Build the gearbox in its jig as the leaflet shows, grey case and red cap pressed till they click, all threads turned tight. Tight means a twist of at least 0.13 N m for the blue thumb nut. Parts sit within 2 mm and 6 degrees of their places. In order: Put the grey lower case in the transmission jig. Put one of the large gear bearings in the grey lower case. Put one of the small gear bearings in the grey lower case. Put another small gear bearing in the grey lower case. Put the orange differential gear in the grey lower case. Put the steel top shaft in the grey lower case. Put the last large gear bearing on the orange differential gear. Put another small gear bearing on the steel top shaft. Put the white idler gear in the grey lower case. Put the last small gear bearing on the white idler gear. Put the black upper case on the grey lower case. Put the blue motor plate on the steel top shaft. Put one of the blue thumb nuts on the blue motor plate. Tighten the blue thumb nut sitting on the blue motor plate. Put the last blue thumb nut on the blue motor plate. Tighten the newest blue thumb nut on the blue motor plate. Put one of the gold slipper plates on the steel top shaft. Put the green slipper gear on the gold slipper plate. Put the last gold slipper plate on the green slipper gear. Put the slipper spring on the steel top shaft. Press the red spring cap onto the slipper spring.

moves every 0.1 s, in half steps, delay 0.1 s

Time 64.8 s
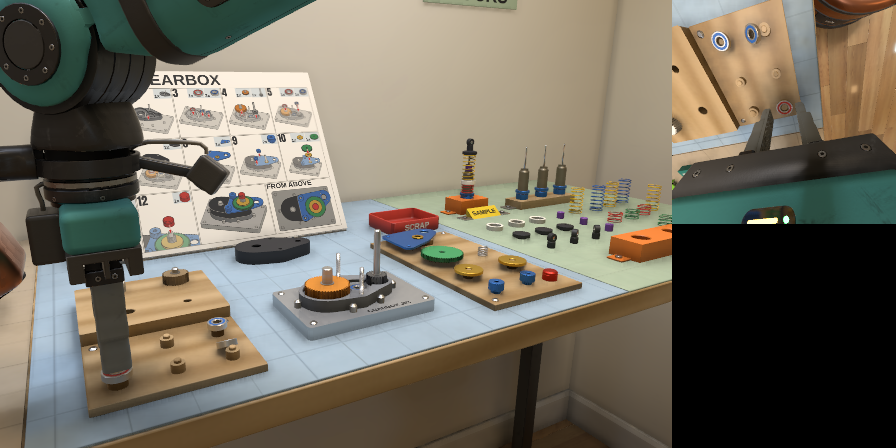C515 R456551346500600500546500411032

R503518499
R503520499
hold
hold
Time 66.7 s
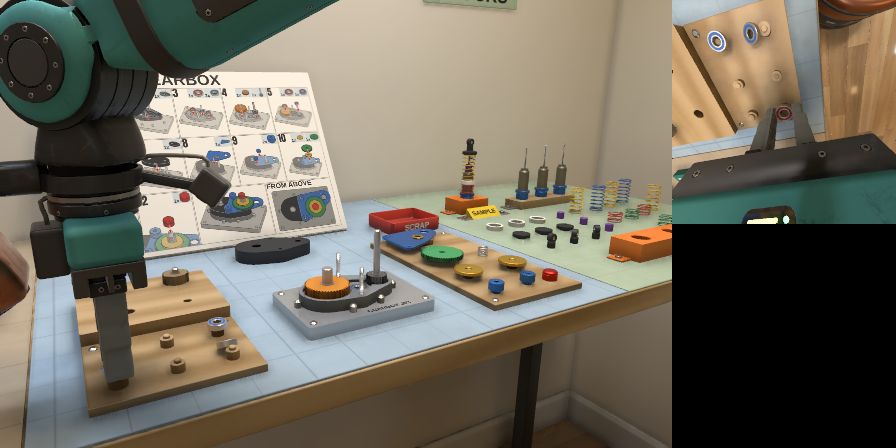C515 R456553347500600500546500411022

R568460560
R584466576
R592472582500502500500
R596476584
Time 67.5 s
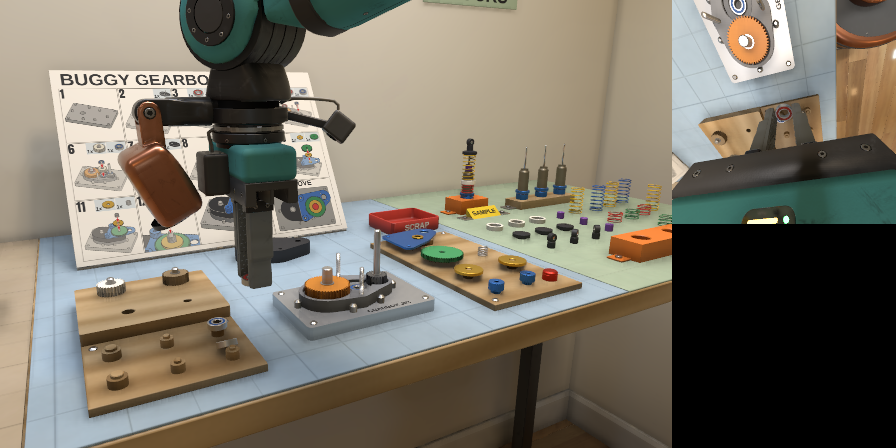C515 R483544371499600499546500411022

R587488576
R571496563
R546508542
R525516522
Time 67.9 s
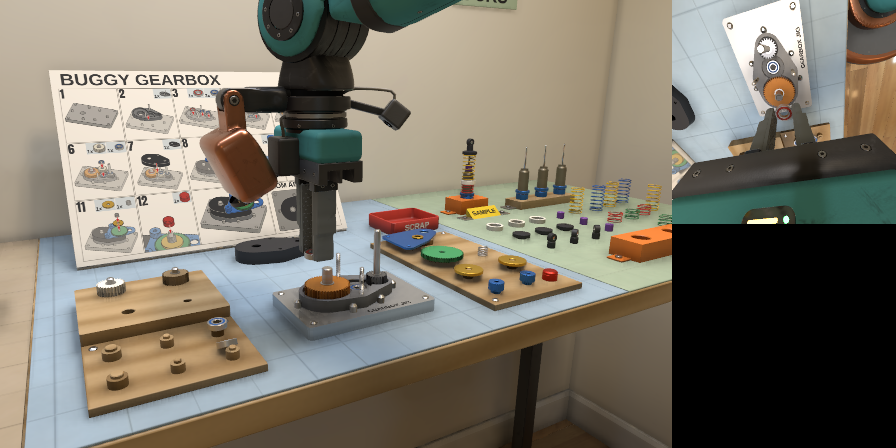C515 R496542383500600500546500411022

R510514507
hold
hold
hold
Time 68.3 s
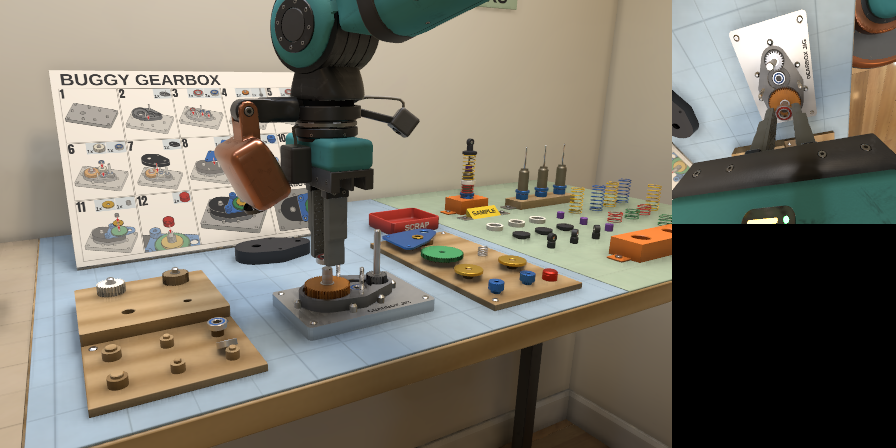C515 R498544385500600500546500411022

hold
hold
R501500498
hold
hold
R501498498
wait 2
R501504498
R501510498
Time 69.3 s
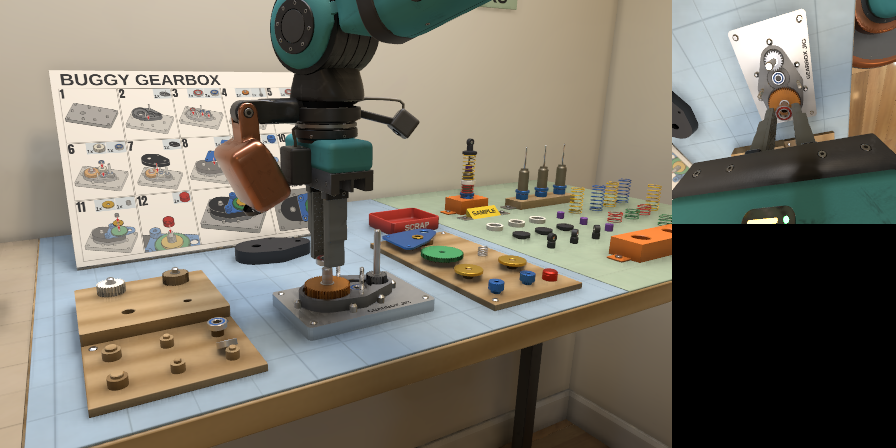C515 R498545385500600500546500411022

R501518498
R502522501
R502524501
R500522500
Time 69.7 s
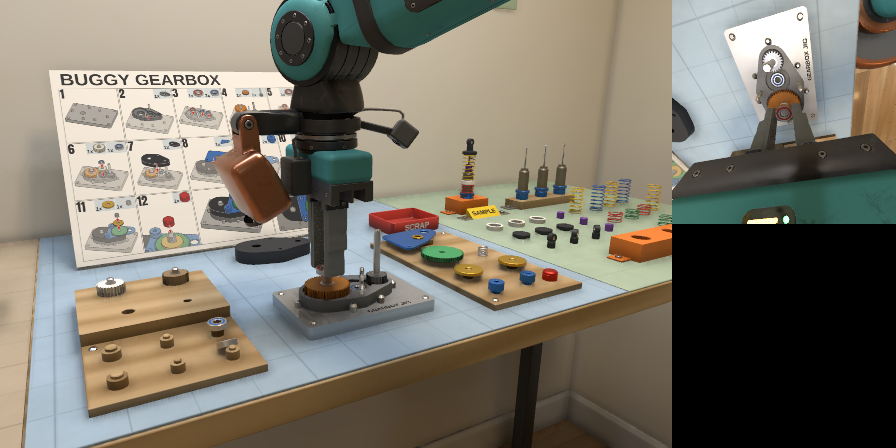C515 R498548385500600500546500411022

hold
R501506498
hold
hold
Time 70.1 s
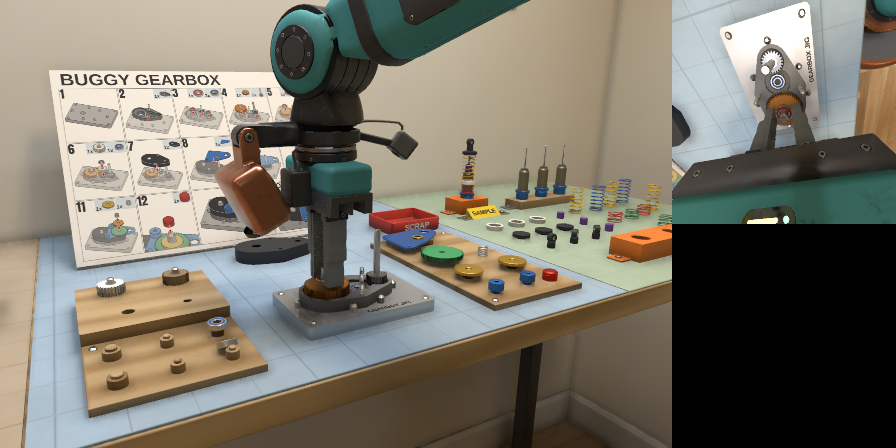C515 R498550385500600500546500411022

R503498499500500500510
R503498499500500500506
hold
hold
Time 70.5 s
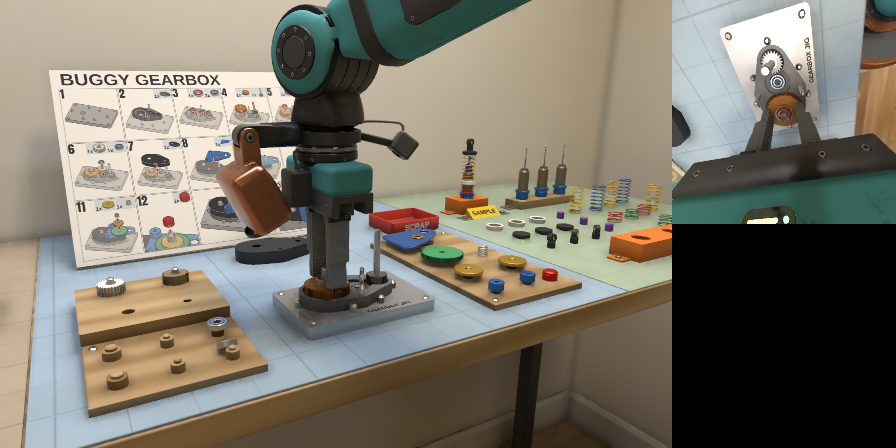C515 R498550385500600500546500411028

R501492498
R501482498
R501460498500494500500
R501436498500486500500
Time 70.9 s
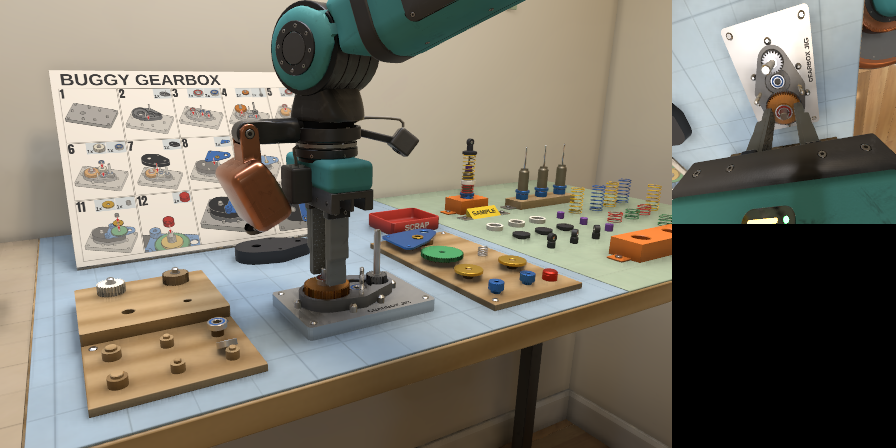C515 R498549385500600500546500411028

R496422495500474500500
R485422490500466500500
R472442481500460500500
R457470471500456500500
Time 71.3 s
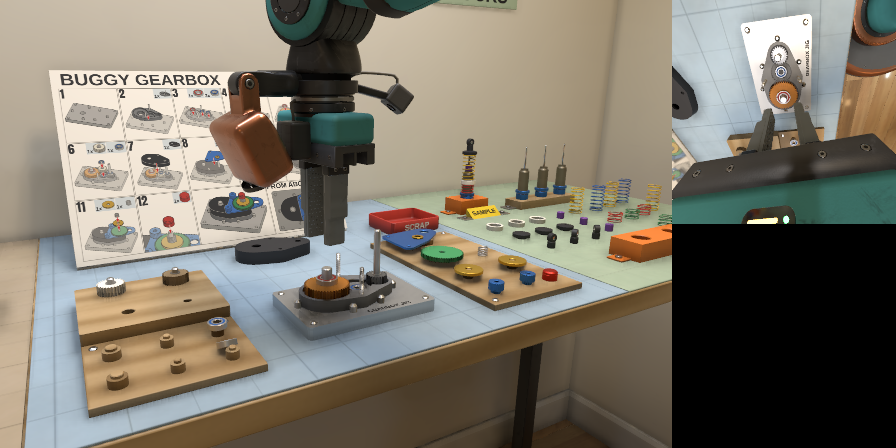C515 R497537384500600500558500419028

R441500462500454500500
R427528452500456500500
R417544447500458500500
R413554443500460500500
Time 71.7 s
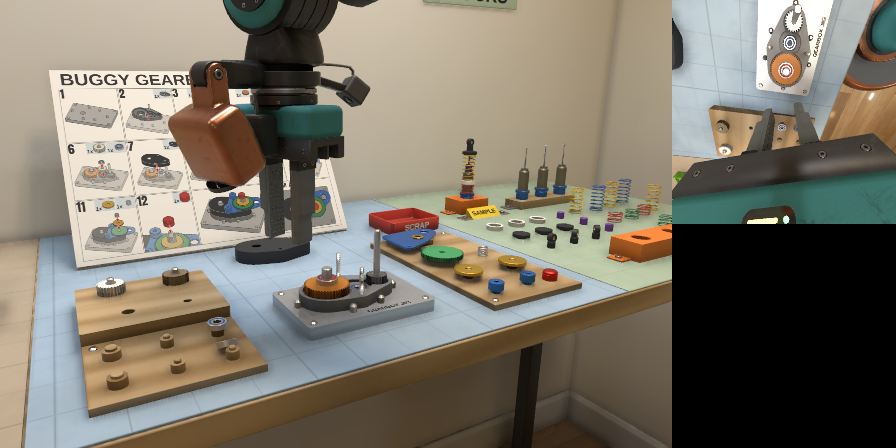C515 R486538378500600500577500437028

R420556448498462501500
R434554456498464501500
R455546469498470501500
R476538481498480501500
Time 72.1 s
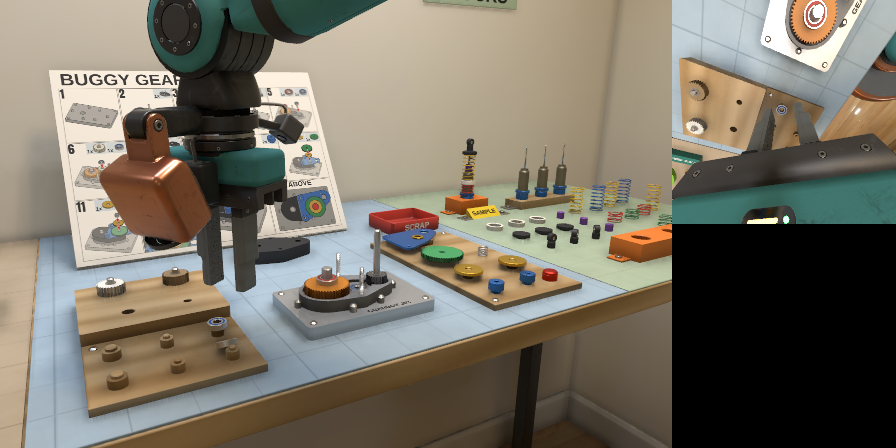C515 R473547370501600500589500455028

R491524491498488501500
R499512498
R500504500
hold
